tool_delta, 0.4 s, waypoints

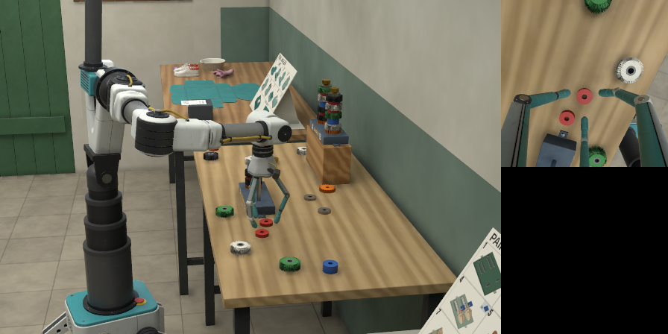R 36 866 1915, 0 100 0, -100 0 5, 66, tips 0 -39 199, 34 20 199, -34 20 199. Base. Camera 917, 0 34 94, 100 0 0

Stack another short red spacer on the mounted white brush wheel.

R498500535499500500486t500506500i494496500m506496500 B500499500
